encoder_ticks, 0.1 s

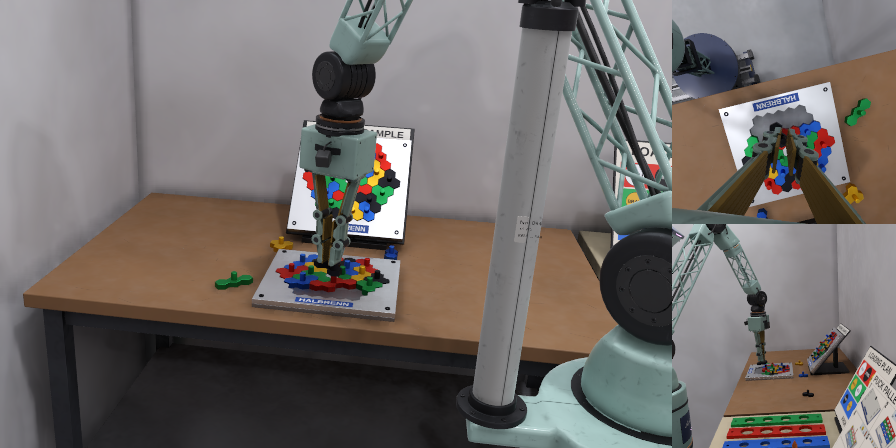R joints -48 29 121 2 29 -111, 449 475 95, 0 2 -100, 38 92 2, 11. Torso joints 94. Base. Camera -825 350 609, 94 9 -34, 11 -99 5
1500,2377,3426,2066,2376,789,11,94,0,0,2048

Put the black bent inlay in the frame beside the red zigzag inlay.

1520,2369,3459,2044,2363,648,0,93,0,0,2048
